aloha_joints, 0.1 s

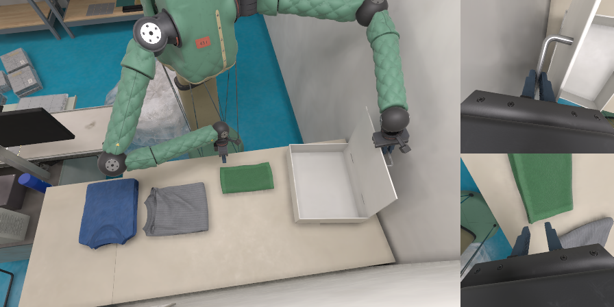R joints 48 50 -92 132 31 -89 23, 485 -173 134, 25 -12 -96, 85 -45 28, 30. L joints 94 43 -103 83 72 -77 9, 968 347 416, 29 23 -93, -52 -78 -36, 10. Torso joints 924. Base. Camera 1005 -439 1313, -40 23 -89, 56 83 -3
[1.645, 0.750, -1.792, 1.451, 1.257, -1.337, 0.163, 0.09, 0.840, 0.877, -1.604, 2.298, 0.549, -1.557, 0.407, 0.28, 0.924, 0.000, 0.000, 0.000]

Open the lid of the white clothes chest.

[1.641, 0.752, -1.792, 1.433, 1.256, -1.339, 0.155, 0.07, 0.840, 0.877, -1.604, 2.298, 0.549, -1.557, 0.407, 0.28, 0.924, 0.000, 0.000, 0.000]
